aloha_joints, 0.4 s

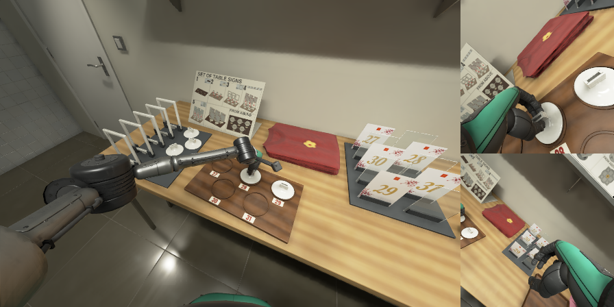R joints 100 121 -50 123 -77 95 -162, 239 -471 454, 1 0 -100, 98 -21 1, 22, tips 15 28 124, 24 65 125, 6 65 125, -10 40 66, -21 39 59. L joints 66 15 -85 77 36 -58 46, 551 -47 51, 4 9 -100, -91 42 0, 8, tips 15 -34 124, 24 -58 125, 6 -57 125, -11 -43 56, -22 -42 51. Torso joints 353. Base. Head 4 41. Camera 98 6 566, 73 6 -68, 8 -100 0
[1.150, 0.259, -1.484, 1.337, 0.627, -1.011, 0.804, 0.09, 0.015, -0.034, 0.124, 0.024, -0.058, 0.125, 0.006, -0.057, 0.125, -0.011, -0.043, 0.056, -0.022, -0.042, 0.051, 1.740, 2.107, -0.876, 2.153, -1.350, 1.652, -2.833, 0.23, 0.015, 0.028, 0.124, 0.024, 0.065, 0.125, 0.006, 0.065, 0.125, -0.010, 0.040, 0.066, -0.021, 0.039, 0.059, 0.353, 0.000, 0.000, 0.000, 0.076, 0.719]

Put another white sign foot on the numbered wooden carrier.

[1.135, 0.252, -1.489, 1.317, 0.613, -0.992, 0.807, 0.00, 0.015, -0.051, 0.118, 0.022, -0.051, 0.123, 0.005, -0.048, 0.121, -0.010, -0.043, 0.056, -0.021, -0.041, 0.052, 1.739, 2.105, -0.877, 2.152, -1.351, 1.651, -2.833, 0.23, 0.015, 0.028, 0.124, 0.024, 0.065, 0.126, 0.006, 0.066, 0.125, -0.010, 0.040, 0.066, -0.021, 0.039, 0.059, 0.353, 0.000, 0.000, 0.000, 0.076, 0.719]
